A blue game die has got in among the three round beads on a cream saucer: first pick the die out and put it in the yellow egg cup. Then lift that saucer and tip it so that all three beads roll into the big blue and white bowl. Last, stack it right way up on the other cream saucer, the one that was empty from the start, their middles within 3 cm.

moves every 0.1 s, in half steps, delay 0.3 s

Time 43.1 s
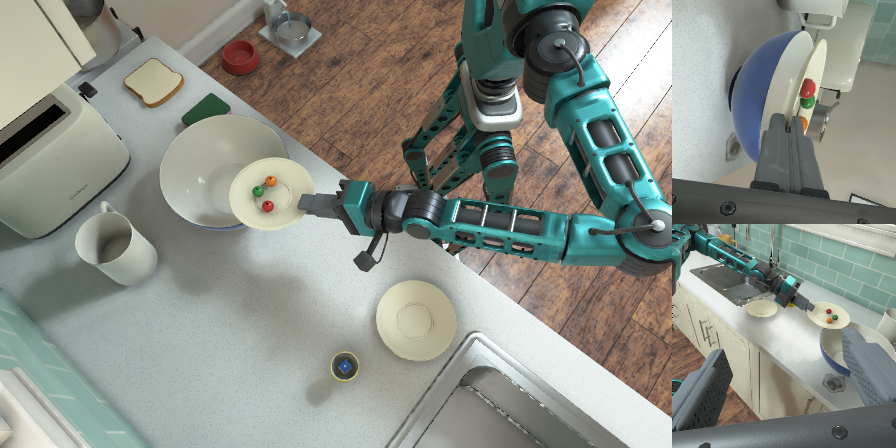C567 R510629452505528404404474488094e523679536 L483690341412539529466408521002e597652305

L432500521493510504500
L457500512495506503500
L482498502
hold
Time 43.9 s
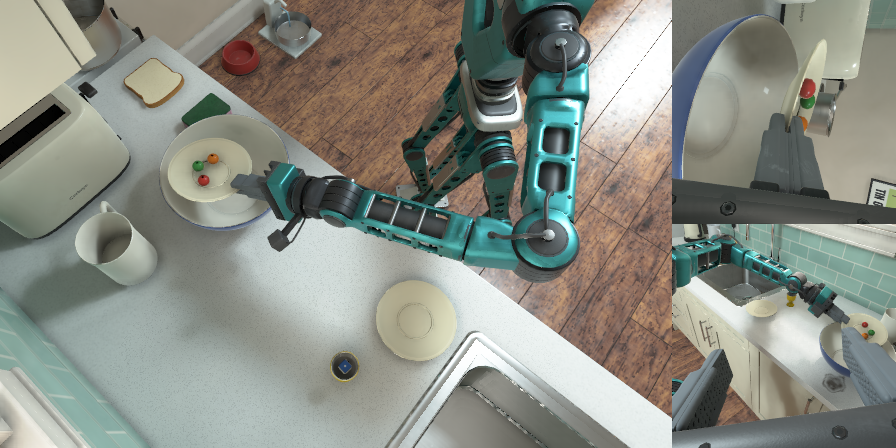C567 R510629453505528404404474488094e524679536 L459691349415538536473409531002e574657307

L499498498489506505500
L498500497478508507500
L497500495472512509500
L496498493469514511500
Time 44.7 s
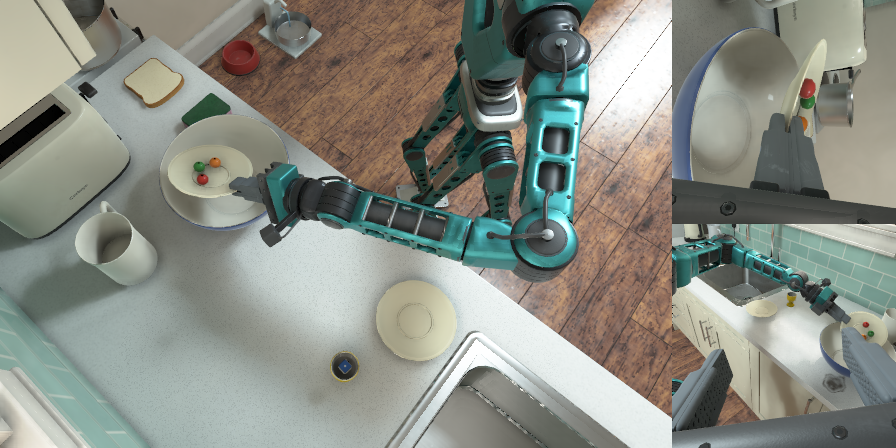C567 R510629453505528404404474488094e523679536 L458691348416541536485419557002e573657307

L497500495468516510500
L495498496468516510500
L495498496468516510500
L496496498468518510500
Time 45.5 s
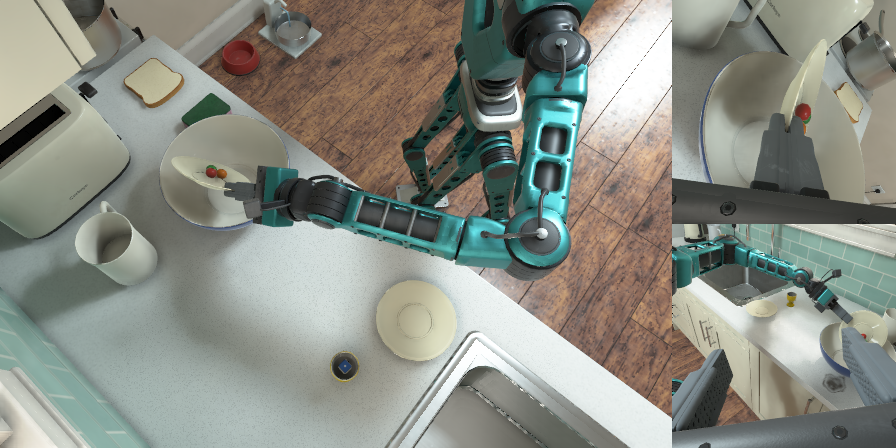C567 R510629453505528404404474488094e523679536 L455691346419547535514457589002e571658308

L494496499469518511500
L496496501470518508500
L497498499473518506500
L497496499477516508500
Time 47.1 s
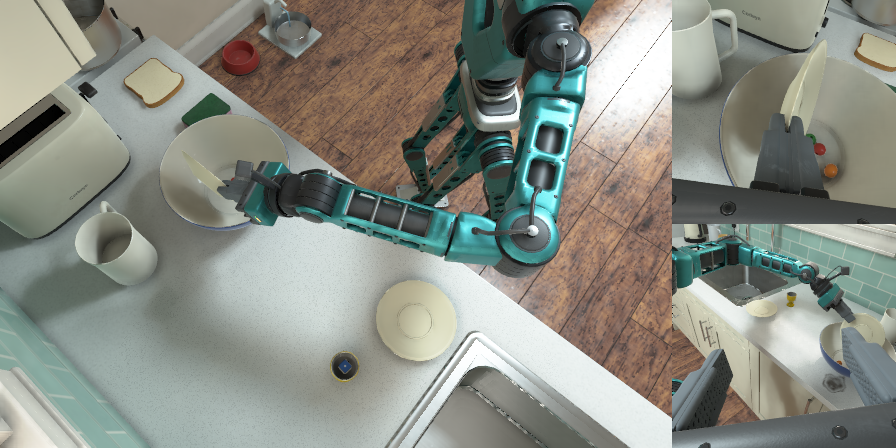C567 R510629453505528404404474488094e523679536 L454689346422553534537496593002e568657308

L535460481539476486500
L545470474539476486500
L560486467540478488500
L574504460538480489500
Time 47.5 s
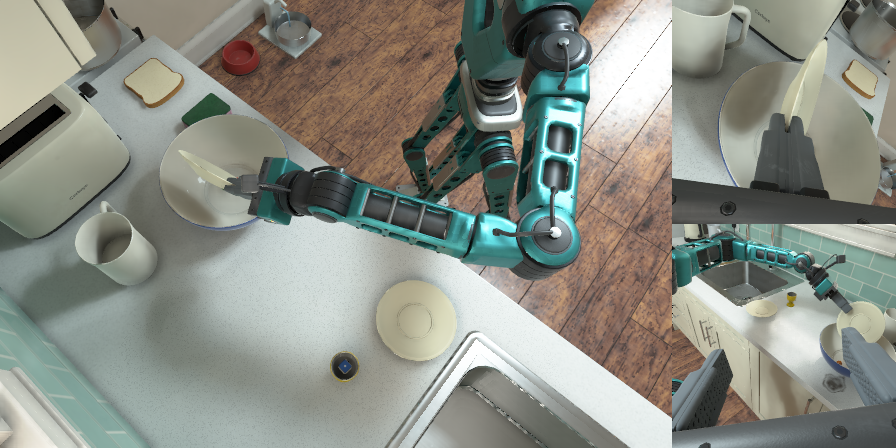C567 R510629453505528404404474488094e523679536 L460681342422552534520469593002e575655306

L582514454535480488500
L587520451535482488500
L589524450535482488500e588486508
L589526450535482488500e585492515
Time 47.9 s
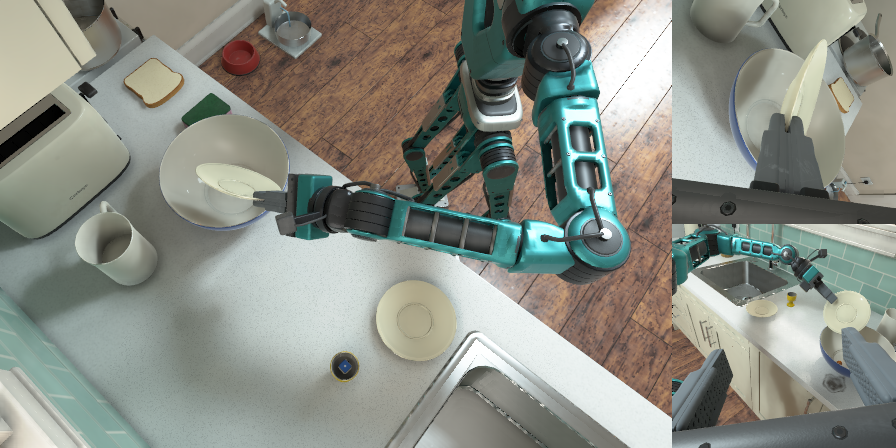C567 R510629453505528404404474488094e523679536 L476681334421549536501442582002e592652305

L589524450534484489500e578494520
L589526450531486489500e573496523
L586528449528488488500e566506523
L586530449527490489500
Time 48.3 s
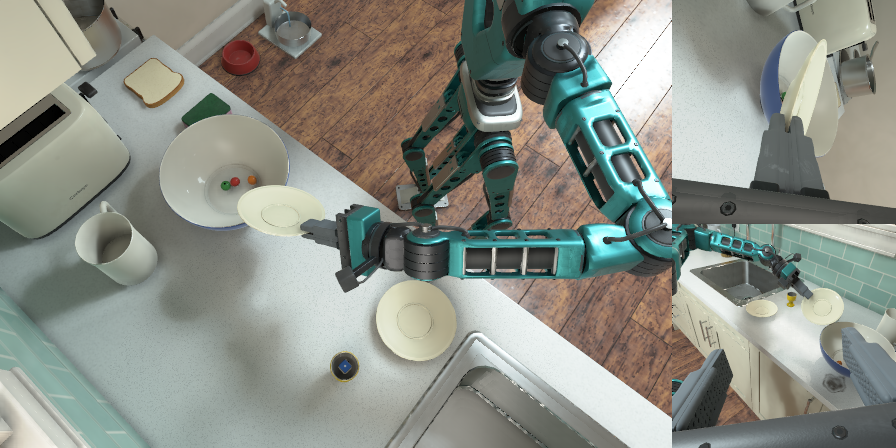C567 R510629453505528404404474488094e523679536 L495686322420547538485424563002e612649308

L586530449524490493500
L585532447520490494500
L585534447517494493500
L585534447517496493500
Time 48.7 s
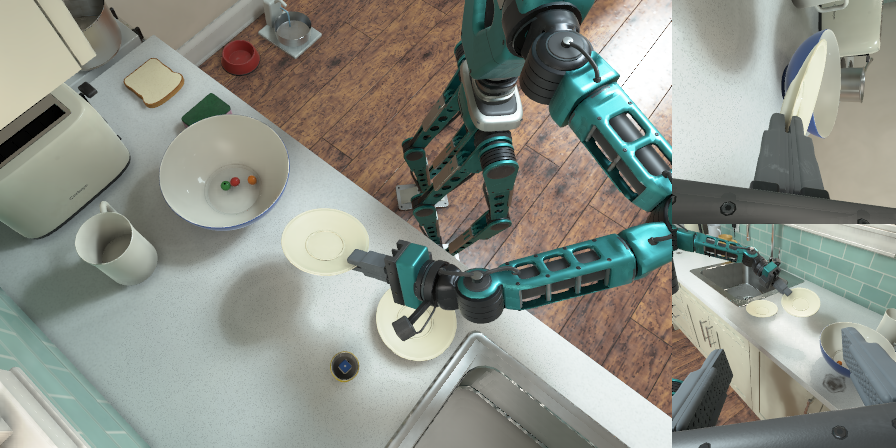C567 R510629453505528404404474488094e524679536 L515693311420545541474414544002e625650314

L584536449516494494500
L584536449514494496500e517512515
L582536450514496496500e510516508
L577534450514496496500e505518504
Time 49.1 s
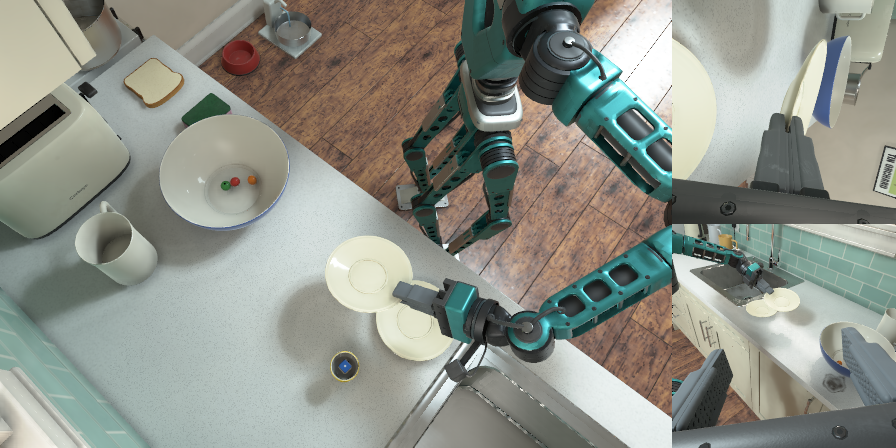C567 R510629453505528404404474488094e524679536 L534700299421543543468411532002e632651318

L563528460511498495500
L544518473508498497500
L523508487
hold
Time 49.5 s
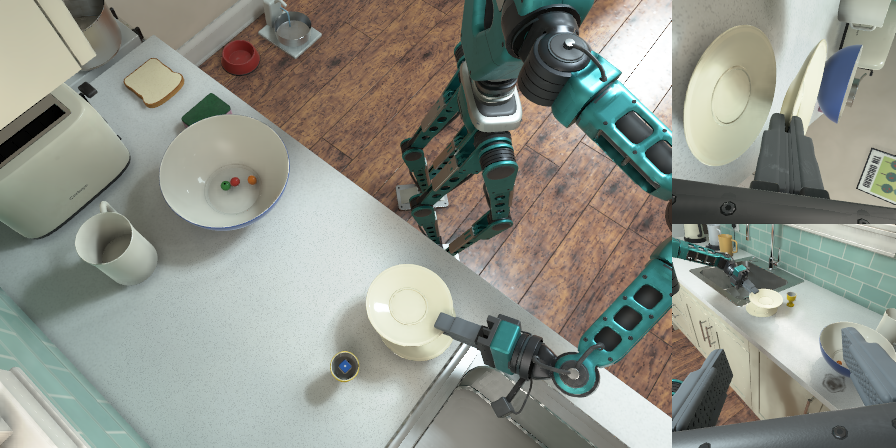C567 R510630452505528404404474488094e523680536 L550708289421542545464409522002e634655319

L500500500
hold
L500502500
L498514501500500500500
L498526501
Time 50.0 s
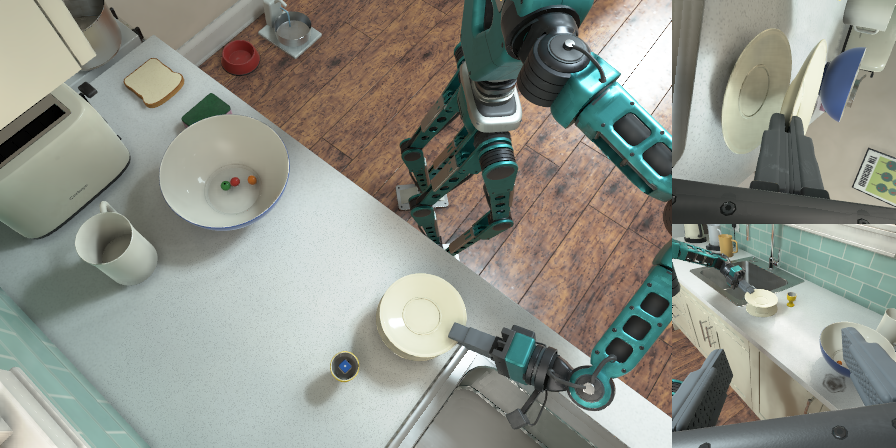C567 R510629453505528404404474488094e523680536 L553709287421542545463409521002e633655319

L498532501500500500500
L498532501
L499526503
L501520502500500500500
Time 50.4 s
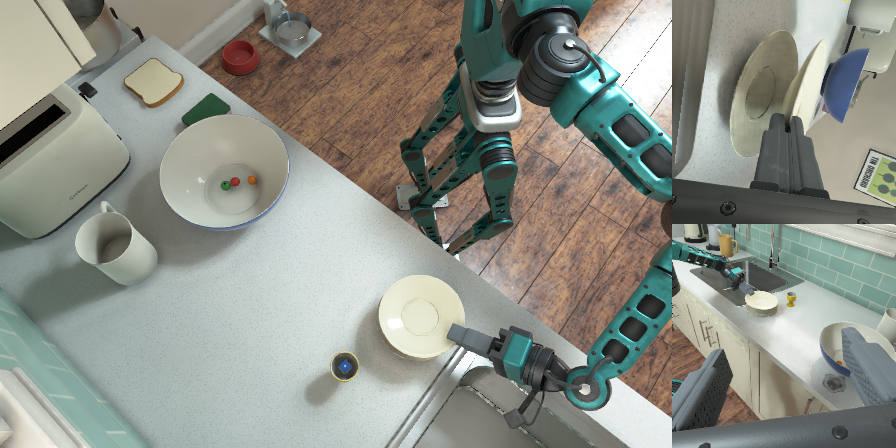C567 R510629453505528404404474488094e523680536 L553713287421542545463409521002e632657318

L500512500
L500506500500500500510
hold
hold
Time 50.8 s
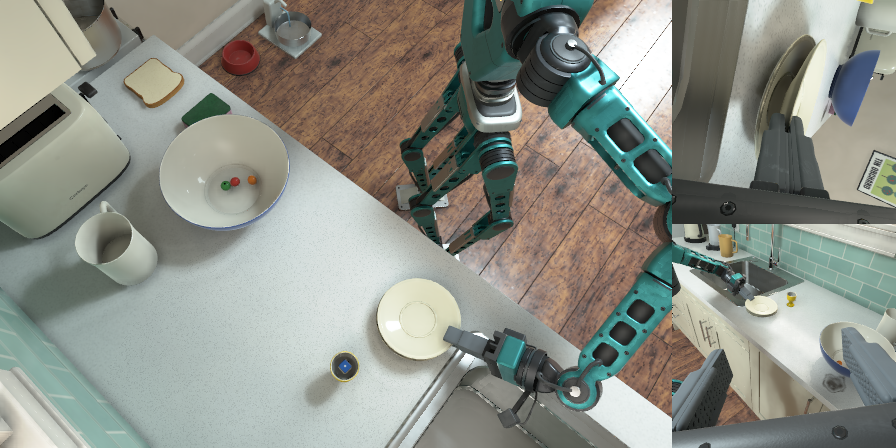C567 R510629453505528404404474488094e523680536 L553719288421543545463410521002e631659317

hold
L500502500
hold
hold
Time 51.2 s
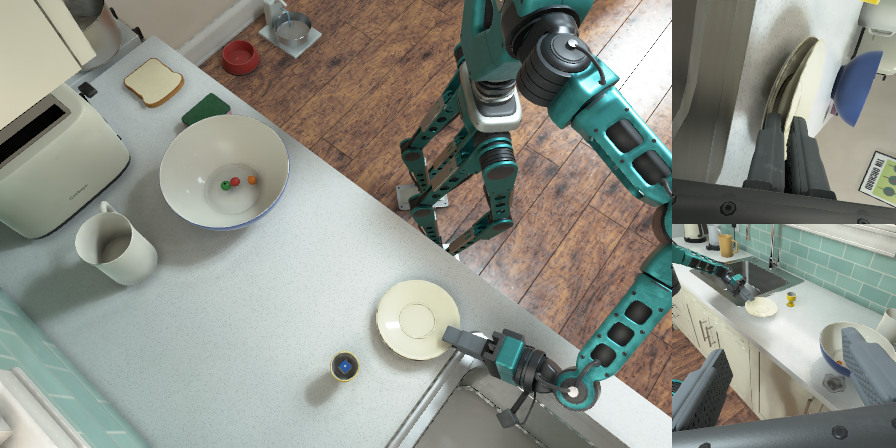C567 R510629453505528404404474488094e523680536 L553719288421543545463410521012e631659317

L508498494
L518494490
L523490487
L524490486
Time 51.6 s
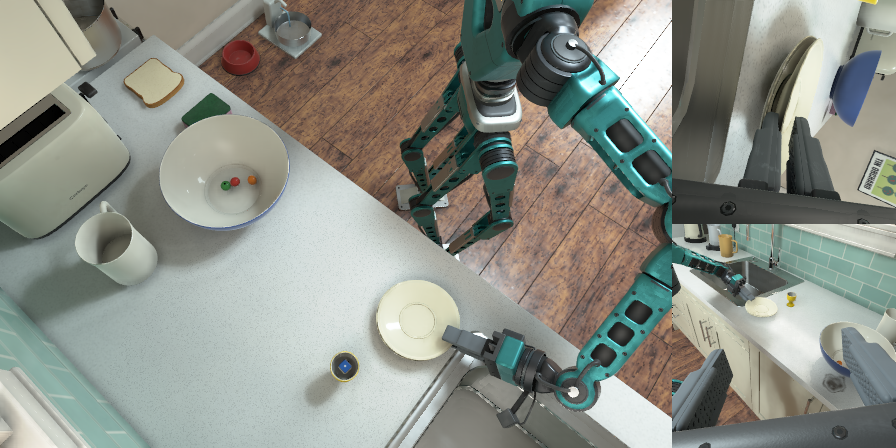C567 R510629453505528404404474488094e523680536 L553719288421543545463409521012e631659317

L526490485
L529484483499500498533
L534468482497500495500
L537450480496500491500
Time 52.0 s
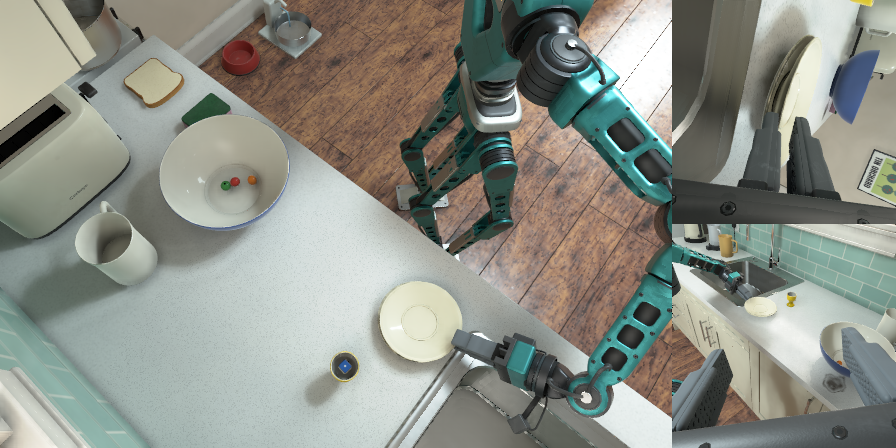C567 R510629453505528404404474488094e523680536 L558717285421543545463410521012e631658317

L532432483493500486500
L523422487490500482500
L516432492492500484500
L511452495492500488500e509470510
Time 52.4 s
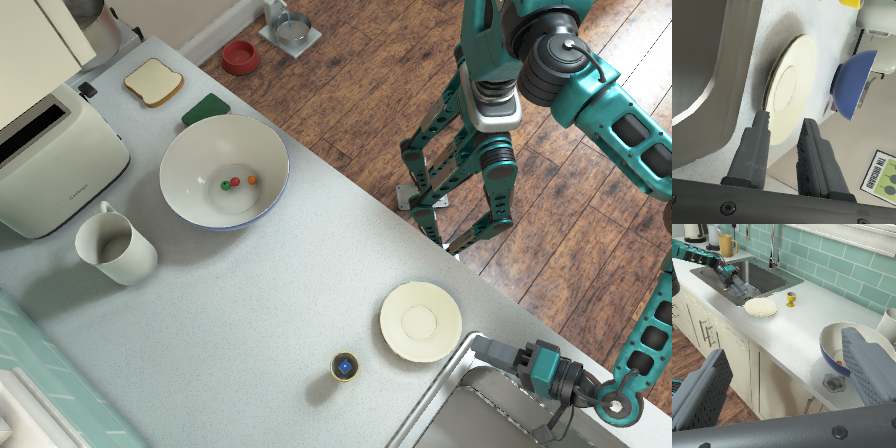C567 R510629453505528404404474488094e523680536 L565708280424548543458412524035e634651319

L505476497e506490506
L502492499
hold
hold
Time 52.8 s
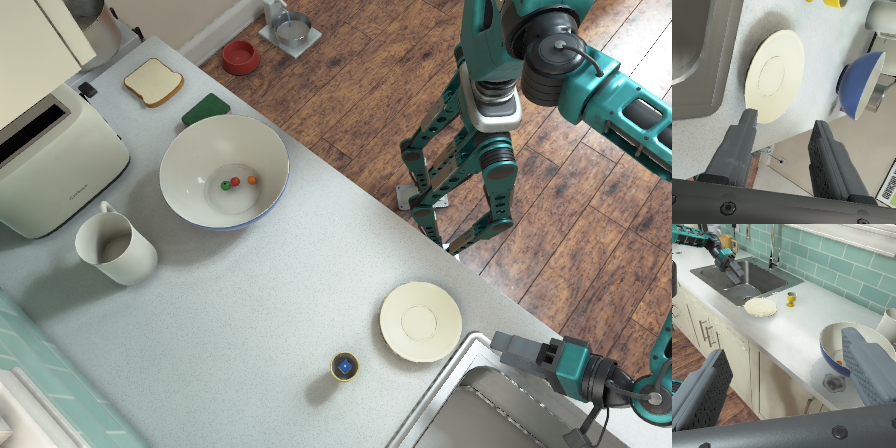C567 R510629453505528404404474488094e523680536 L569695279430559539449419529045e637643322

hold
hold
hold
hold
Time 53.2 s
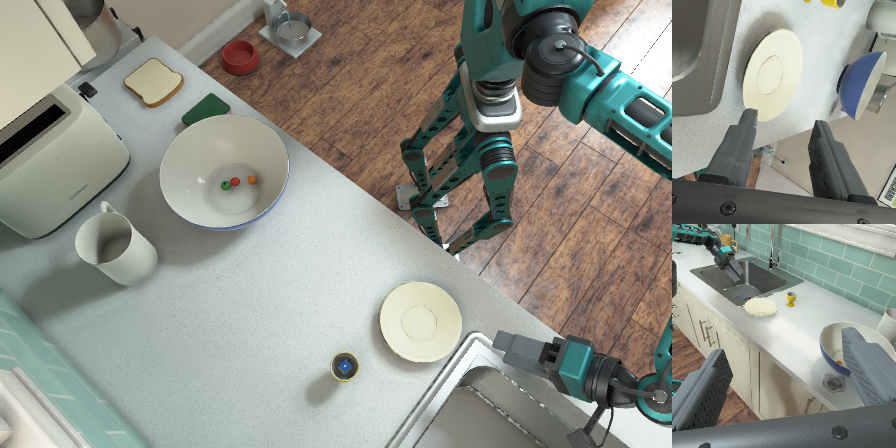C567 R510629453505528404404474488094e523680536 L569695279429559540449419529045e637643322

hold
hold
hold
hold
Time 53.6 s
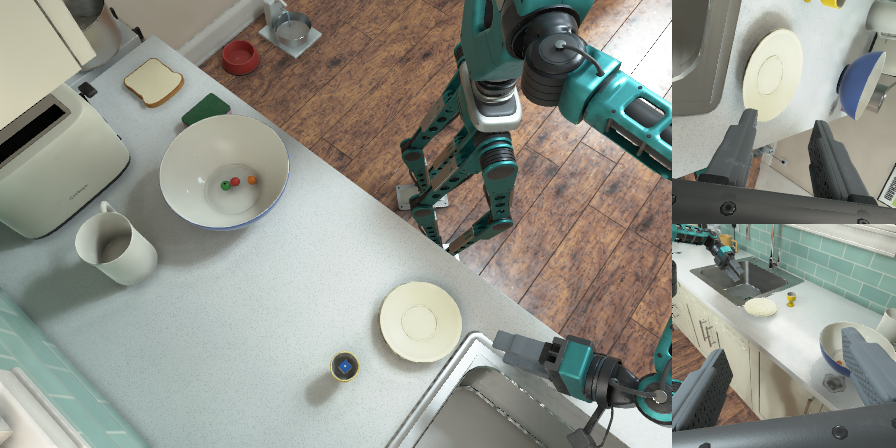C567 R510629453505528404404474488094e523680536 L569695279429559540449419529045e637643322

done
